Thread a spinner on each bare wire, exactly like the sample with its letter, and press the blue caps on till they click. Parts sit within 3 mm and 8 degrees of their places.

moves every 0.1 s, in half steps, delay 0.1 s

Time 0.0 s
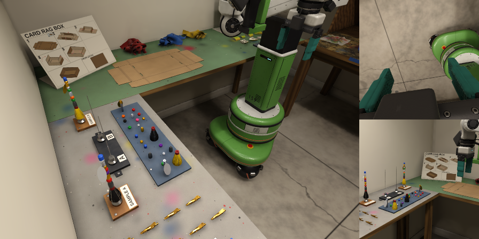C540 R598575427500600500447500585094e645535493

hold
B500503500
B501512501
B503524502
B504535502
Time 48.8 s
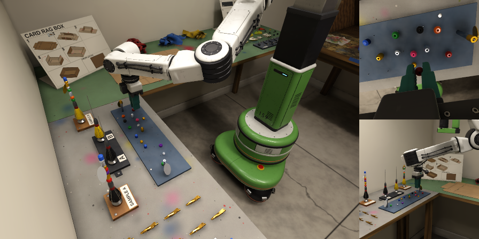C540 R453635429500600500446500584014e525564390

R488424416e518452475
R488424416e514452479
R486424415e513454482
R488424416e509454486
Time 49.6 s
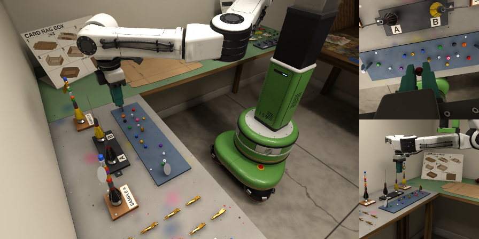C540 R448603394500600500446500584014e530544382

R472460417
R469476422
R473490441
R480498461
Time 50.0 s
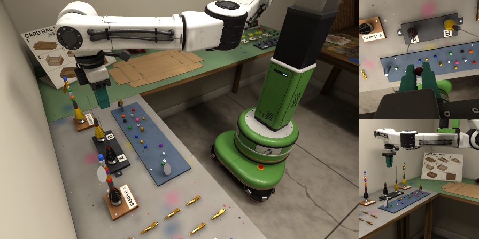C540 R443594377500600501446500584014e525538384

R489502480
hold
hold
hold
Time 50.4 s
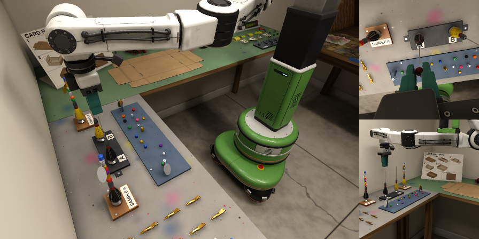C540 R441594371500600500446500584014e521538386

hold
hold
R500500503
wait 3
R500508500
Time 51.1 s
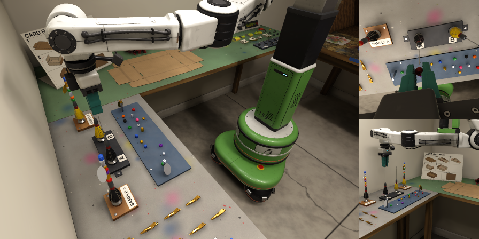C540 R440594371500600500446500584014e522538386

R500518500
R500522500
R500520500
R500520500
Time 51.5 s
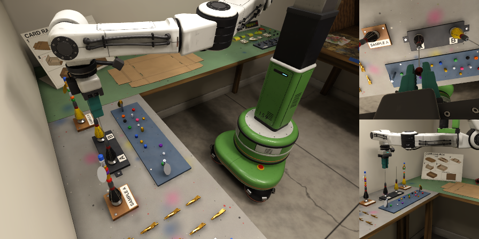C540 R440597371500600500446500584014e521540386

R500526500e501510501
R500540500e500516503
R501558501e500524503
R501570501
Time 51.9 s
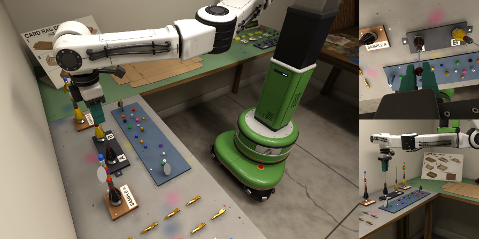C540 R440605371500600500446500584014e521542387

R500566500
R500552500
R500534500
R500516500
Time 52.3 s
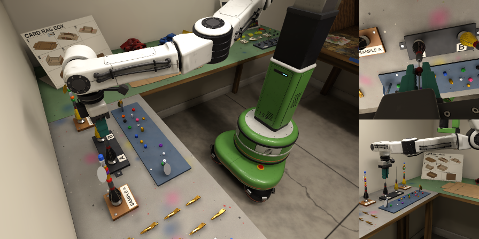C540 R440617371500600500446500584014e521549388

R500504500
hold
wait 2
R500498500500502500511
hold
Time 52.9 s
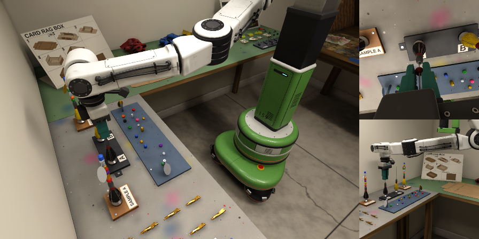C540 R440618371500600500446500584014e521550388

hold
R501500501
hold
hold
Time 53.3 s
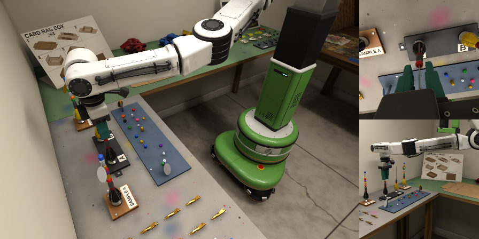C540 R441618371500600500446500584025e521550388

hold
R510498507
R524496514500498500500
R547492527500494500500
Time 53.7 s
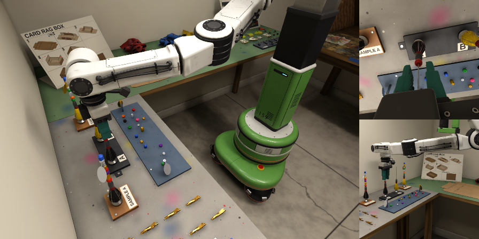C540 R442618372500600500446500584025e522550388

R566492537500488500500e575502463
R585500536500478500500e588508462
R597512525500470500500e596512466
R600530505503468500500e599524474
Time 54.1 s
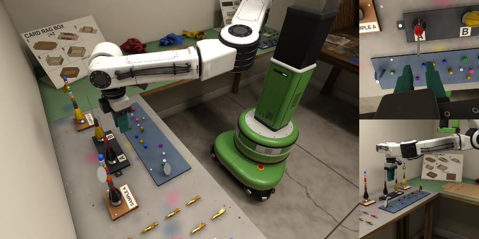C540 R456618379500600499437500578025e536551381

R597542490501468499500e591530484
R593550482501466499500e590532491
R590554480501466499500e586534496
R582558476500468500500e578534502
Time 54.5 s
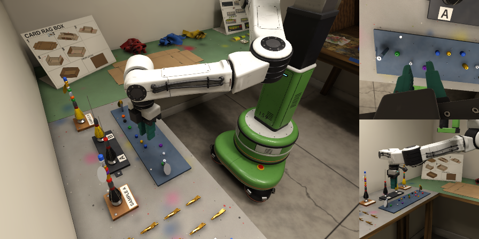C540 R476627377500600500420500560025e556557377

R567564476500472500500e561536507
R539568475500482500500e531534510
R518566472
R499552479
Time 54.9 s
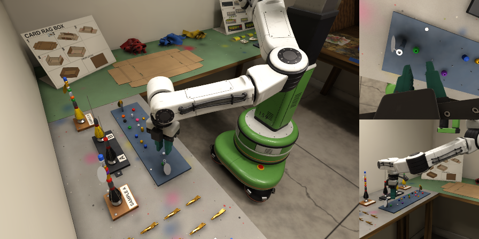C540 R487640372500600500411500546025e568564378

R493532487
R492514494500500500500
R496504498
hold
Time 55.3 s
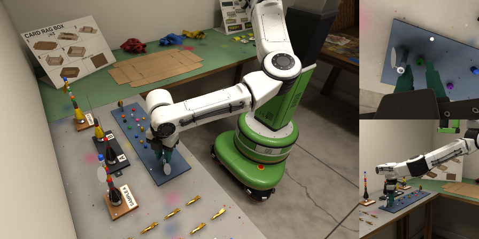C540 R487647369500600500411500546025e566568380

hold
hold
R500512500
R500526500
R500532500
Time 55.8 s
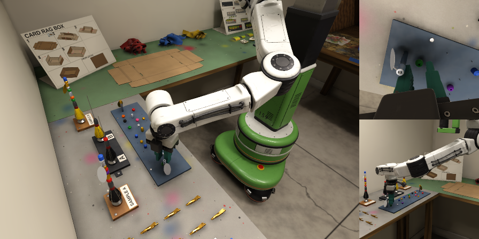C540 R487648369500600500411500546025e566569380

R500528500
R500516500
hold
hold
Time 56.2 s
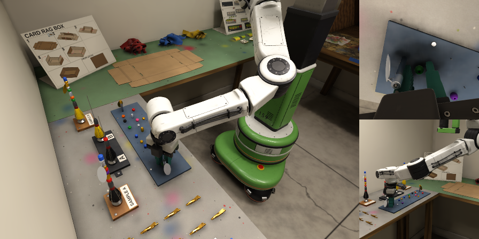C540 R486653369500600500411500546025e565572381

R500500500500500500476
hold
hold
hold
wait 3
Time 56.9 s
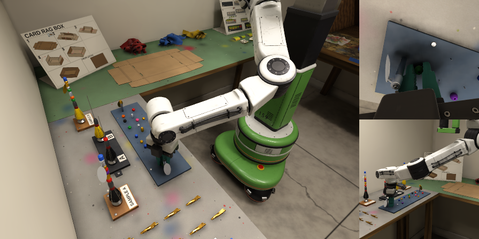C540 R486653369500600500411500546014e565572382

hold
R501492501
R501480501
R496458504500504500500e500474489
R486434508500510500500e494462484
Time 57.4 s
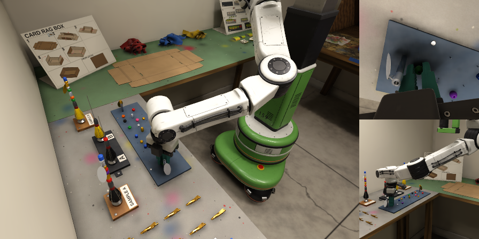C540 R487652369500600500411500546014e566571381

R468420519500514500500e478456485
R448420532500516500500
R432424541500518500500
R425424545501518499500
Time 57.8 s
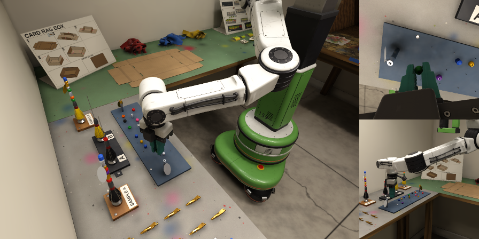C540 R480637373500600500416500554014e561563378

R426422544500518500500
R425424545500518500500e428454504
R426424544500518500500
R425424545500518500500
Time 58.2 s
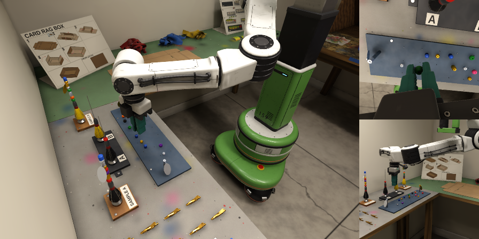C540 R465621382500600500424500564014e547555378

R426424544500518500500
R426424544500518500500
R425428542500518500500e424452529
R421436541500518500500
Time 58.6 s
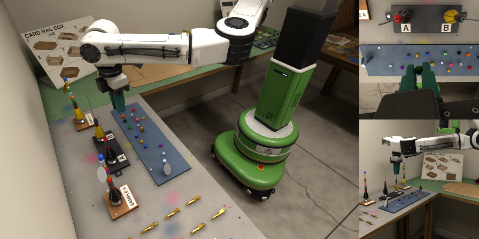C540 R449605391500600500433500574014e531546382

R417450533499516501500
R414466525499516501500
R427482515500514500500
R446494509501510501500
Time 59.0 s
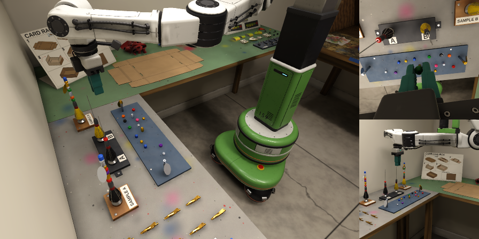C540 R431594398500600500442500582014e513539391

R469500502
hold
R497500500
R500500500
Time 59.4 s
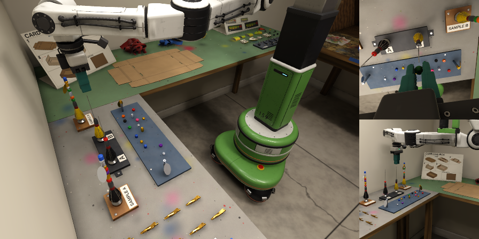C540 R424594399500600501446499584014e506538397

hold
R501502501
R501510501
R500518500
R500522500
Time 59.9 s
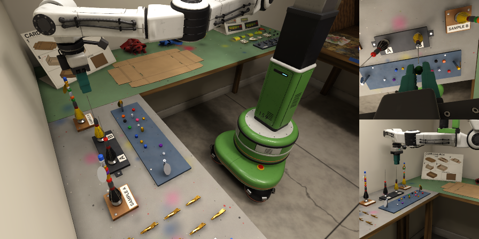C540 R424595399500600501446499584014e506539397

R500520500
R500520500
R500524500
R500540500e500516503
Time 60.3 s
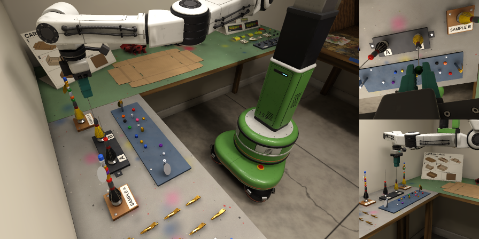C540 R423600399500600501446499584014e506541398

R500558500e498520504
R500568500e500530506
R500568500
R501552501
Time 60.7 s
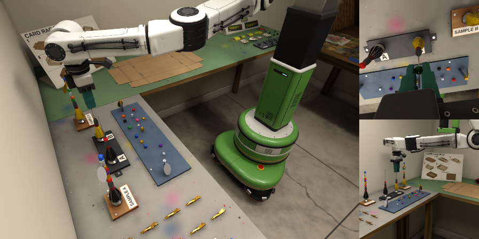C540 R424612399500600501446499584014e506546399

R501534501
R500516500
R500506500
hold
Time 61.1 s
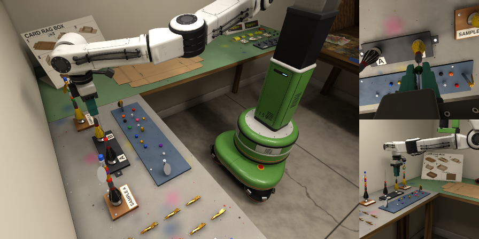C540 R423618399500600501446499584014e506550400

hold
R501498499499500499511
hold
hold
hold
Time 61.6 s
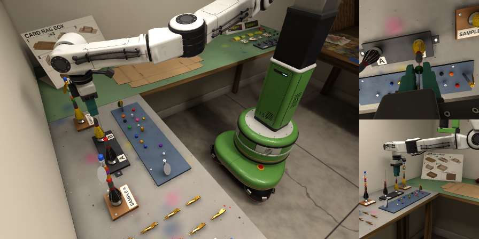C540 R424618399501600500446500584020e505550400

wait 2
R501498501
R510498507
R522498515
R544494527
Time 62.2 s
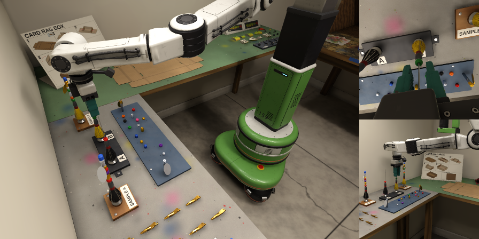C540 R424618400500600500446500584025e506550399

R565492538
R582502542e567510452
R590520539e573516455
R588544528e572528463
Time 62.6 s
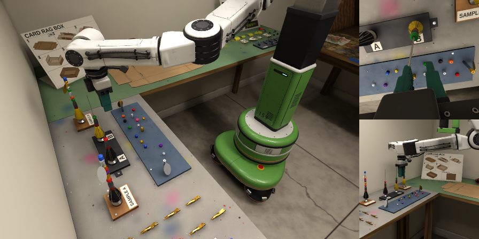C540 R436618406500600500446500584025e517552391

R583560516e568538473
R573570511e562542481
R565574508e554542488
R552574506500500500500e541538495
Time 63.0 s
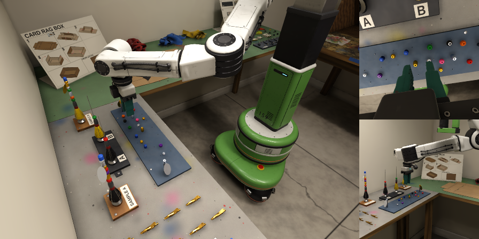C540 R453629411500600500446500584025e531559385

R537568504
R521554502
R510536502
R503518500
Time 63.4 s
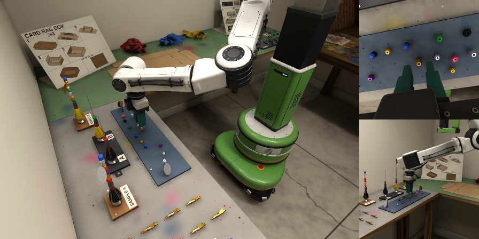C540 R461643412500600500446500584025e538566385

hold
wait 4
R500498500
hold
R500498500
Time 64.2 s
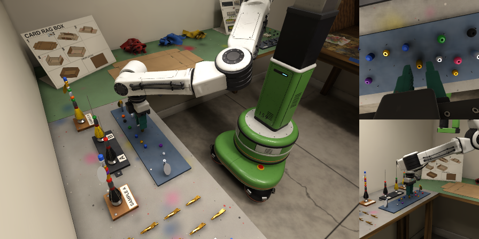C540 R462645412500600500446500584025e538568385

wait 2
R500512500
R500526500
R500534500
R500528500
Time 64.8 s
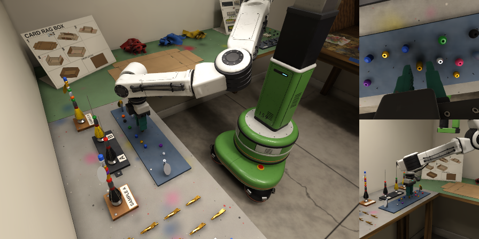C540 R462648412500600500446500584025e538569386

R500518500
hold
hold
R501498501500500500476
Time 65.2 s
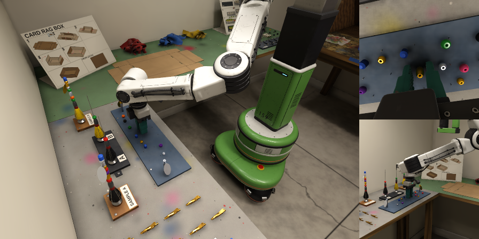C540 R462652412500600500446500584025e538571387

hold
hold
hold
hold
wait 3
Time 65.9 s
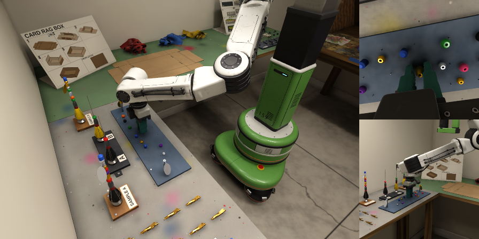C540 R462652412500600500446500584014e538571387

R500498500
R500488500
R500472500
R497448494e501468486
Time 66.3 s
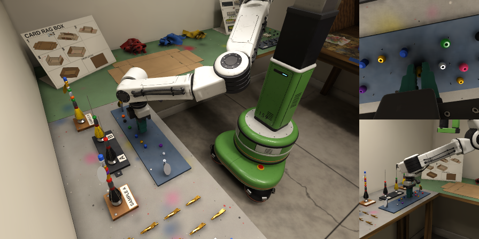C540 R462651412500600500446500584012e538571387

R493428487e499456482
R488414473e498452483
R482410457e496450484
R477408445e495446486
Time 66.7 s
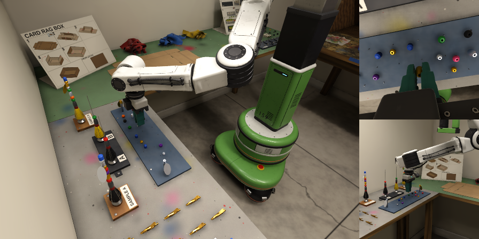C540 R461637409500600500446500584012e538563384

R475408444e492448488
R474408445e489448491
R475408447e490446493
R477408445e487444495
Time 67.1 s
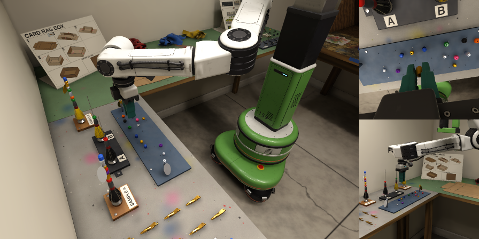C540 R456618397500600500446500584012e536552381

R475408444
R470418441
R464430438
R459450437
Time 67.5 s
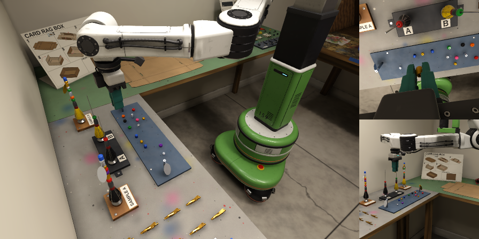C540 R450600385500600500446500584012e533542381

R456468437
R464486452
R476496468
R488500484
